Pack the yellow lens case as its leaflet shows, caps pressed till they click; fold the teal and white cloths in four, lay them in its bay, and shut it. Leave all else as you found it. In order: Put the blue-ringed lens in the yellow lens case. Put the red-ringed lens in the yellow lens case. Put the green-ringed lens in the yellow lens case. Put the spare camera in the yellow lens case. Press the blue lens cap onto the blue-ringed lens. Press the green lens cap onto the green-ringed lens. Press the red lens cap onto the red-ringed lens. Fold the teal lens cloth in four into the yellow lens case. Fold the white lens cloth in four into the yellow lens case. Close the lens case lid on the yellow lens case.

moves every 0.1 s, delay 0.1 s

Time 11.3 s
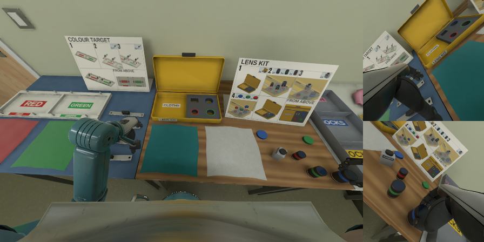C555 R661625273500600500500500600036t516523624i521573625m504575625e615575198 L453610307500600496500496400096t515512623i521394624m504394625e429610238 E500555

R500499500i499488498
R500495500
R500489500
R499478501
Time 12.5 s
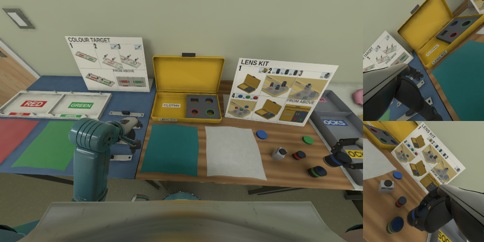C555 R638606287501600500501500600036t515523624i521572625m504574625e617570198 L453610307500600496500496400096t515512623i521394624m504394625e429610238 E500555

R454495529500501500500
R454495529
R455496529501501501500
R455497530
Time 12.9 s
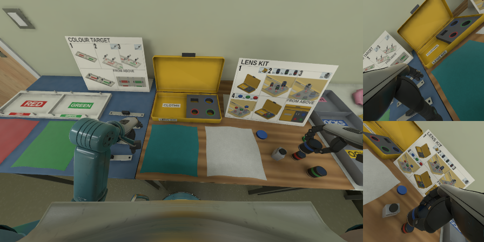C555 R618604300501600499502501600036t515523624i521572625m504574625e622569207 L453610307500600496500496400096t515512623i521394624m504394625e429610238 E500555

R455497531
R456497532
R457497532e519470551
R464498528500501500500
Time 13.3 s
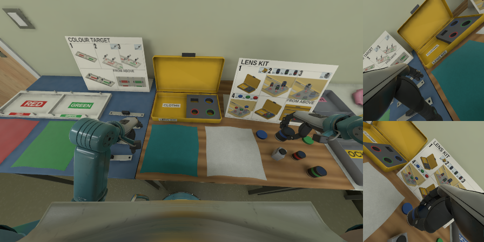C555 R599603313500600500502500600036t515523624i521572625m504574625e630561226 L453610307500600496500496400096t515512623i521394624m504394625e429610238 E500555

R474498522e506483538
R479498519501501501500e493516528
R474499523501501501500e481541532
R465500530
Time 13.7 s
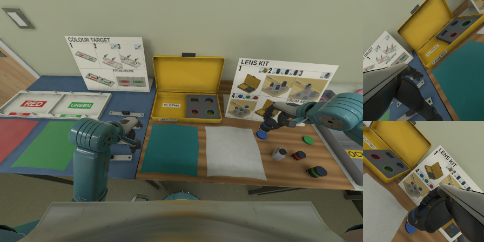C555 R588602322501600500504500600036t515523624i521572625m504574625e628565241 L453610307500600496500496400096t515512623i521394624m504394625e429610238 E500555

R460499536
R459499538
R460500538
R461500538
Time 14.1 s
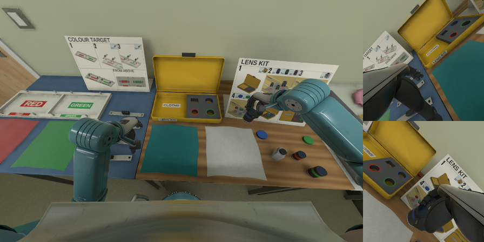C555 R571603337501600499504501600036t515523624i521572625m504574625e612578262 L453610307500600496500496400096t515512623i521394624m504394625e429610238 E500555

R462501539
R464502540
R466504542
R468505543501499501500
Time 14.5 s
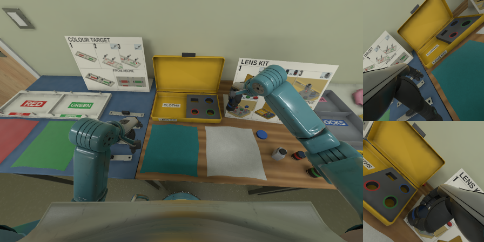C555 R555604354501600499504501600036t515523624i521572625m504574625e595580279 L453610307500600496500496400096t515512623i521394624m504394625e429610238 E500555

R471507544501498501500
R473510544501497500500
R478514538
R485520527501498500500
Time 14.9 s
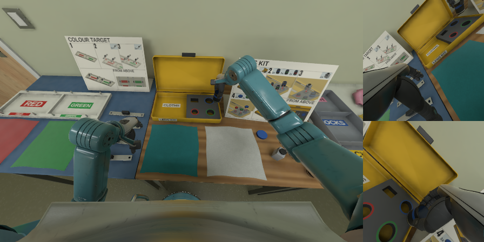C555 R543607372501600499501501600036t515523624i521572625m504574625e579577290 L453610307500600496500496400096t515512623i521394624m504394625e429610238 E500555

R493520515
R499516506
R501509501
R501505499
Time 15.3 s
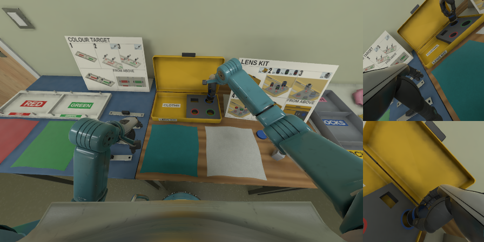C555 R540614378501600499500501600036t515523624i521572625m504574625e575577291 L453610307500600496500496400096t515512623i521394624m504394625e429610238 E500555

hold
hold
hold
hold
R499500500
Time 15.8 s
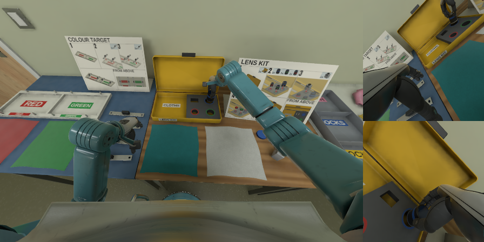C555 R540615378501600500500500600036t515523624i521572625m504574625e576577291 L453610307500600496500496400096t515512623i521394624m504394625e429610238 E500555

R498502501
R497503501
R498504500
R500505500
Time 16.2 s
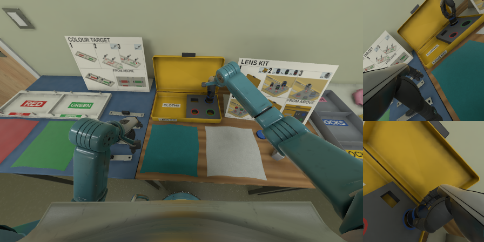C555 R539616378501600500500500600036t515523624i521572625m504574625e575578291 L453610307500600496500496400096t515512623i521394624m504394625e429610238 E500555

R500505500
R500504500
R500505500
R500505500
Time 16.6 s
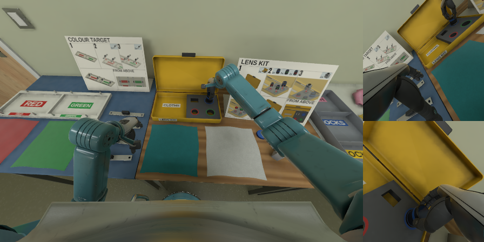C555 R539619378501600500500500600036t515523624i521572625m504574625e575578291 L453610307500600496500496400096t515512623i521394624m504394625e429610238 E500555

R500504500
R500504500
R500505500
R500505500
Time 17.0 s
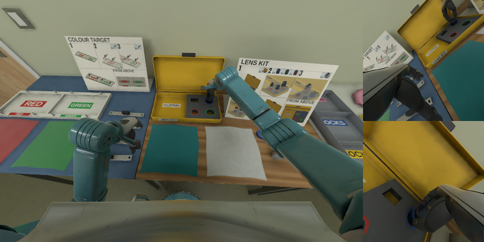C555 R539621378501600500500500600036t515523624i521572625m504574625e574579290 L453610307500600496500496400096t515512623i521394624m504394625e429610238 E500555

R500505500
R500505500
R500504499
R500503499
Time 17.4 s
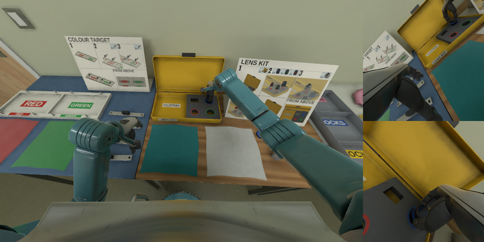C555 R539623378501600500500500600036t515523624i521572625m504574625e574579290 L453610307500600496500496400096t515512623i521394624m504394625e429610238 E500555

hold
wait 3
R501501501t500514497i500491498m501495499
Rt500499500i500499500m500499500
R500501500i500501500m500501500
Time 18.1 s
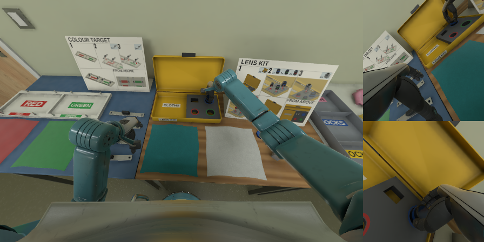C555 R539623378501600500500500600038t515520624i521572625m504575625e574580290 L453610307500600496500496400096t515512623i521394624m504394625e429610238 E500555

Rt500499500i500502500m500502500
Rt500499500i500502500m500503500
Rt500498500i500503500m500503500
Rt500491500i500508500m500507500
Rt500493500i500506500m500505500
Rm500502500
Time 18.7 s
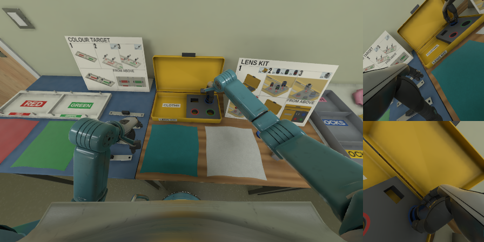C555 R539624378501600500500500600050t515515624i521579625m504581625e574580290 L453610307500600496500496400096t515512623i521394624m504394625e429610238 E500555

hold
R500497500t500503500i500499500
R500492500t500508500i500496500m500499500
R501482499t500502500i500499500
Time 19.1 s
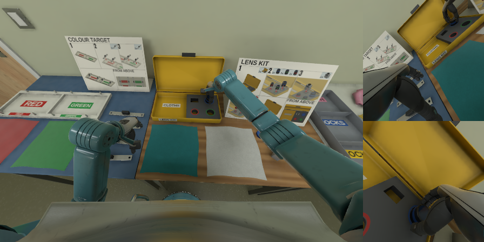C555 R539623378501600500500500600052t515514624i521580625m504582625e574579290 L453610307500600496500496400096t515512623i521394624m504394625e429610238 E500555

R502472497500500501500t500499500m500498500
R507470487i500501500e519496498
R516476471500498500500
R524487458
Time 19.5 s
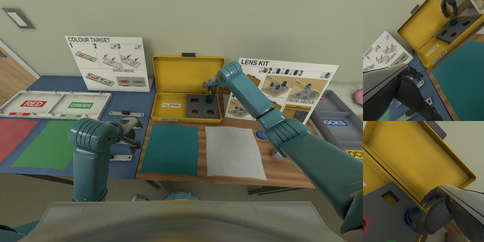C555 R541612374500600500499500600050t515515624i521579625m504580625e582579288 L453610307500600496500496400096t515512623i521394624m504394625e429610238 E500555

R528497453499498500500
R530503452499498500500
R532505454
R535505456499499500500
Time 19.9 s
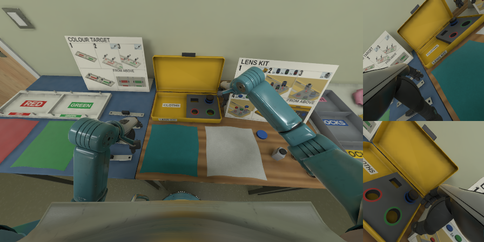C555 R553610355500600501496499600050t515515624i521579625m504580625e599583273 L453610307500600496500496400096t515512623i521394624m504394625e429610238 E500555

R538505458
R540506460499501500500
R542506462e540479455
R544505464499502500500e539470455
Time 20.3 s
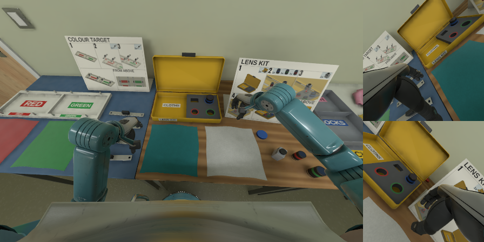C555 R569612338500600501497499600050t515515624i521579625m504580625e616578254 L453610307500600496500496400096t515512623i521394624m504394625e429610238 E500555

R545503466
R541502469499501500500
R534501475
R530501479500501500500
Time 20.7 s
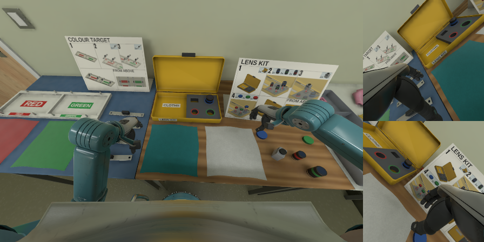C555 R587614324500600500499500600050t515515624i521579625m504580625e630560237 L453610307500600496500496400096t515512623i521394624m504394625e429610238 E500555

R526501482e517420497
R523501483e510406512
R525499483e499423511
R524500482
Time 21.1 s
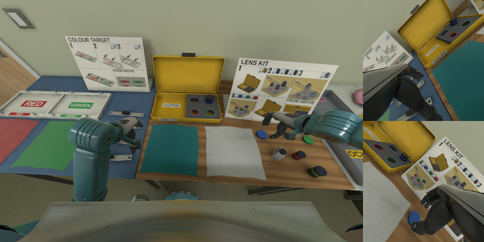C555 R598614316501600501499499600050t515515624i521579625m504580625e634527239 L453610307500600496500496400096t515512623i521394624m504394625e429610238 E500555

R530498480
R537499474
R544499470
R546501468
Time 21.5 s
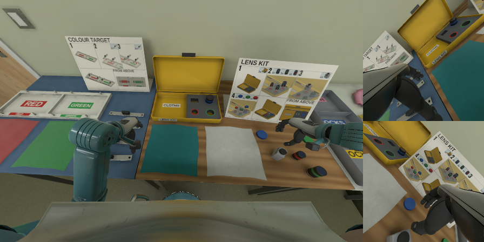C555 R612614307500600501499499600050t515515624i521579625m504580625e631513233 L453610307500600496500496400096t515512623i521394624m504394625e429610237 E500555

R542506470499501500500
R532514477
R520518486499500500500
R508516494
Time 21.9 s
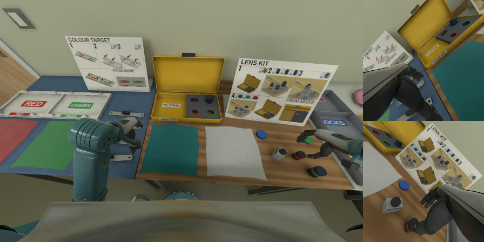C555 R627616297500600501500499600050t515515624i521579625m504580625e631513226 L453610307500600496500496400096t515512623i521394624m504394625e429610238 E500555

R502511498
hold
R500502500
hold
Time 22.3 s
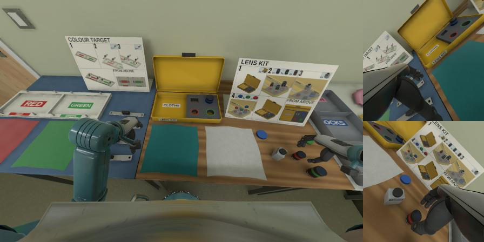C555 R629621295500600500500500600050t515515624i521579625m504580625e632517225 L453610307500600496500496400096t515512623i521394624m504394625e429610238 E500555

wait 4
R499500500
hold
hold
hold
R500502500
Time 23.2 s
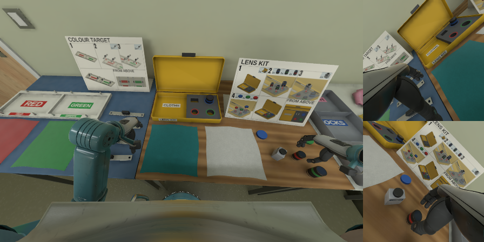C555 R629621295500600500500500600050t515515624i521579625m504580625e632517226 L453610307500600496500496400096t515512623i521394624m504394625e429610238 E500555

R500506500
R500510501
R500513501t500503500i500497500m500498500
R500512500t500505500i500495500m500495500
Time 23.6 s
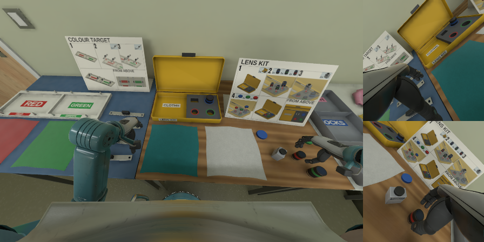C555 R629625295500600500500500600049t515515624i521579625m504579625e633521226 L453610307500600496500496400096t515512623i521394624m504394625e429610238 E500555

R501508500t500504500
R500504500t500506499i500496500m500498500
Rt500501500i500499500m500499500
Rt500507499i500496499m500498499
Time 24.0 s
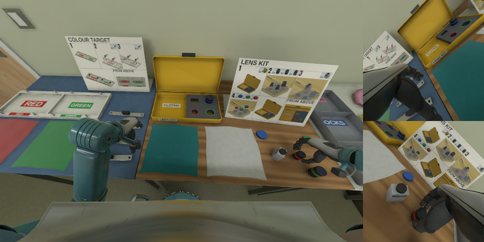C555 R629627295500600500500500600039t515521624i521574625m504575625e634523226 L453610307500600496500496400096t515512623i521394624m504394625e429610238 E500555

Rt500501500i500498500m500498500
Rt500505500i500493500m500493500
Rt500508501i500491501m500489501
Rt500502500i499500500m500501500
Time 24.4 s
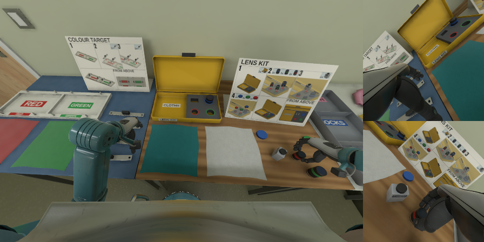C555 R629627295500600500500500600027t515526624i521567625m504568625e634523226 L453610307500600496500496400096t515512623i521394624m504394625e429610238 E500555

Rt501510498i499496499m500500499
Rt502520493i499490496m500496497
Rt502521493i500486496m500493498
Rt501514496i500490497m501494498
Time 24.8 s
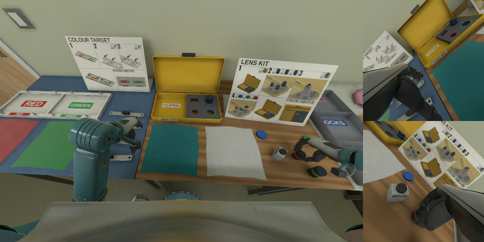C555 R629627295500600500500500600023t516530623i521567625m503570625e634523226 L453610307500600496500496400096t515512623i521394624m504394625e429610238 E500555

Rt500515496i500488497m501492498
hold
hold
R500495500
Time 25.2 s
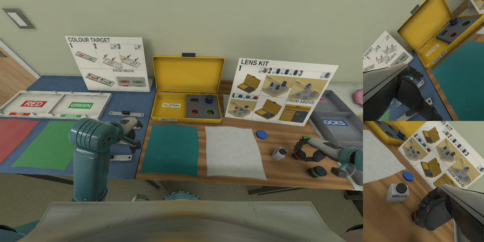C555 R629627295500600500500500600023t515529624i522565625m504569625e634523226 L453610307500600496500496400096t515512623i521394624m504394625e429610238 E500555

R500488499
R500477499
R497468500
R486463504500501500500
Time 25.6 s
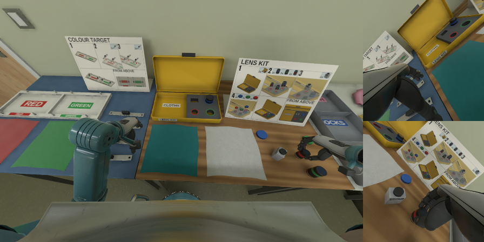C555 R628618295500600500500500600023t515529624i522565625m504569625e632515225 L453610307500600496500496400096t515512623i521394624m504394625e429610238 E500555

R472464508500502500500t502518494
R459475510500503500500t502521493i499488496m500492498
R451487512500503500500t503524491i499486495m500491497
R447495515500503501500t503525491i498485495m501490497
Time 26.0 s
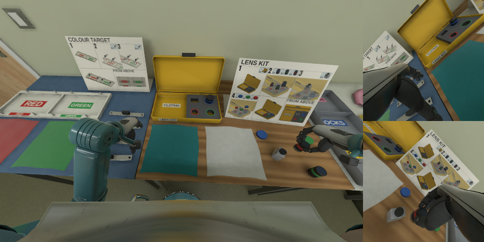C555 R613607299501600500504500600022t515530624i522565625m504569625e629506228 L453610307500600496500496400096t515512623i521394624m504394625e429610238 E500555

R447498517500504501500t503526491i498484495m501488497
R448499518500504500500t503525491m501488496
R449499520501503500500
R456499519501503500500
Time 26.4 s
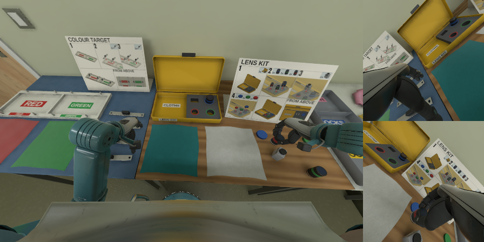C555 R590607307500600500509500600022t515530624i521565625m504569625e634524236 L453610307500600496500496400096t515512623i521394624m504394625e429610238 E500555

R463499517500504500500
R464500518500504500500e484594519
R458500522500503500500e470587534
R453500526500503500500
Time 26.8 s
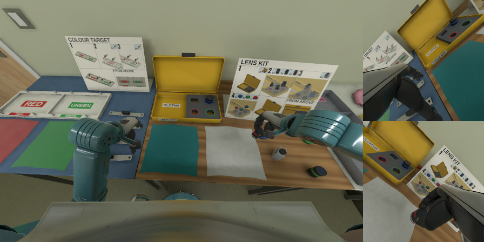C555 R574606315500600500514500599022t516530624i521565625m504569625e628563244 L453610307500600496500496400096t515512623i521394624m504394625e429610238 E500555

R452500529
R452500530
R453501530
R454501531501498500500
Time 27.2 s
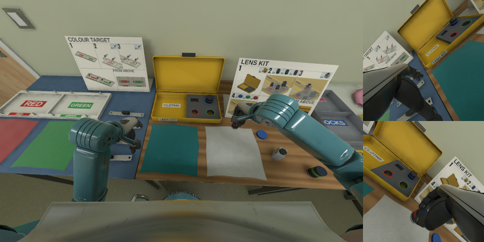C555 R554607327500600500516500599022t516530624i521565625m504569625e608581264 L453610307500600496500496400096t515512623i521394624m504394625e429610238 E500555

R455502532501497500500
R456503533500496500500
R457504535500494500500
R458504536501493501500e465495527
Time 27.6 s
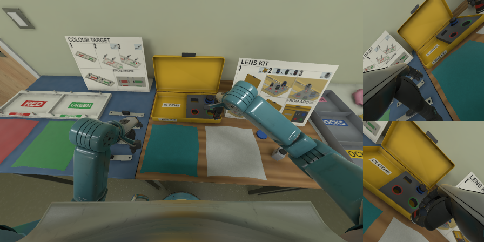C555 R535608341501600499510501600022t516530624i521565625m504569625e590584279 L453610307500600496500496400096t515512623i521394624m504394625e429610238 E500555

R460506535501493501500e464495523
R463510533501494501500e463498517
R471516526501495501500
R481519517501497501500
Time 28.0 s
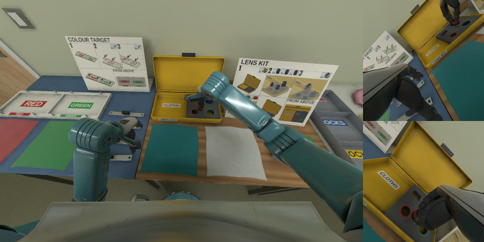C555 R519612355500600499501501600022t516530624i521565625m504569625e575583287 L453610307500600496500496400096t515512623i521394624m504394625e429610238 E500555

R492516508
R498511502
R501507500
R501503500
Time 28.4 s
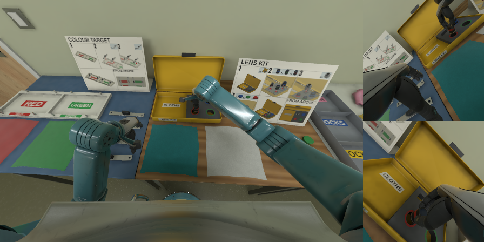C555 R517617357500600500500500600022t516530624i521565625m504569625e572584287 L453610307500600496500496400096t515512623i521394624m504394625e429610238 E500555

hold
hold
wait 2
R498502499
R496503498
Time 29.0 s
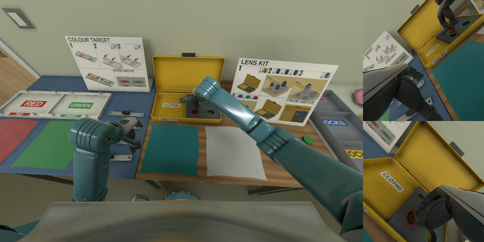C555 R517617357500600500500500600022t516530624i521565625m504569625e572584286 L453610307500600496500496400096t515512623i521394624m504394625e429610238 E500555

R496504498
R498504499500500499500t501525491
R500505500
R500505501
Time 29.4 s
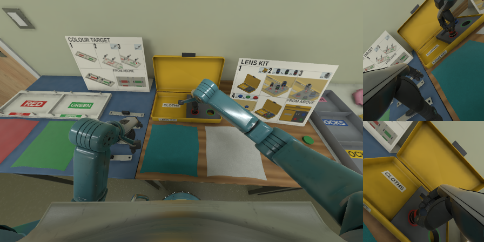C555 R516619356500600500500500600022t515530624i521565625m504569625e572585286 L453610307500600496500496400096t515512623i521394624m504394625e429610238 E500555

R500505500
R500505500
R500505500
R500505500
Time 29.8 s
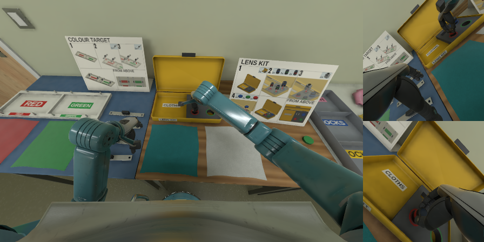C555 R516622356500600500500500600022t515530624i521564625m504569625e571585285 L453610307500600496500496400096t515512623i521394624m504394625e429610238 E500555

R500505500
R500505500
R500505500
R500505499
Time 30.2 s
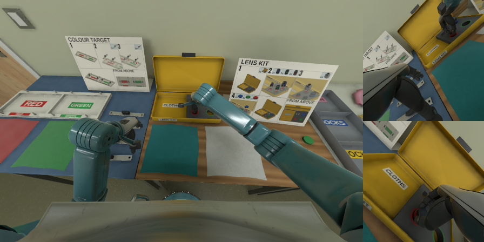C555 R516623357500600500500500600022t515530624i521564625m504569625e571586285 L453610307500600496500496400096t515512623i521394624m504394625e429610238 E500555

R500506499
R500505500
R500503500
R500501500
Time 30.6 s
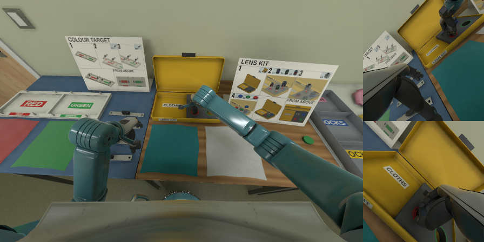C555 R516626356500600500500500600022t515530624i521564625m504569625e571587284 L453610307500600496500496400096t515512623i521394624m504394625e429610238 E500555

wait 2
Rt502516495i500490497m501493497
Rt500503500i500498500m500499500
Rt500499500i500501500m500501500
Rt500499500i499502500m500501500
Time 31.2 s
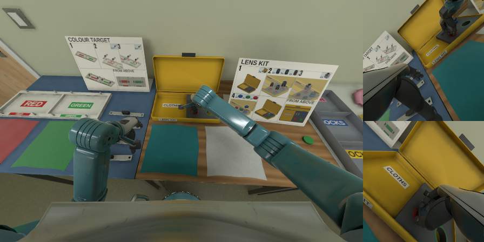C555 R516626356500600500500500600024t515528624i522565625m504569625e571587284 L453610307500600496500496400096t515512623i521394624m504394625e429610238 E500555

Rt500499500i499502500m500502500
Rt500498500i500502500m500502500
Rt500492500i500508500m500507500
Rt500492500i500508500m500506500
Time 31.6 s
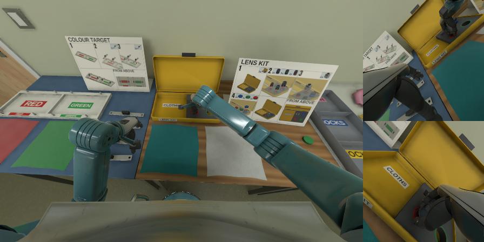C555 R516626356500600500500500600029t515526624i521568625m504572626e571587284 L453610307500600496500496400096t515512623i521394624m504394625e429610238 E500555

Rm500502500
hold
R500498500t501496500i500503500m500501500
R500494500t501493500i500507500m500506500
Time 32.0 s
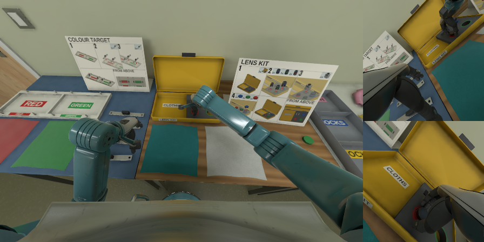C555 R516626356500600500500500600042t515519624i521575625m504576626e571587284 L453610307500600496500496400096t515512623i521394624m504394625e429610238 E500555

R500486499
R502475499
R509470494t500498500
R524474484500499500500e527495496
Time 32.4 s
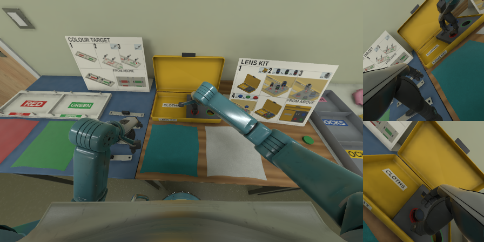C555 R516618356500600500500500600055t515512624i521582625m504582626e573585286 L453610307500600496500496400096t515512623i521394624m504394625e429610238 E500555

R537482476e541499487
R545490472
R546496470499499500500
R546499470
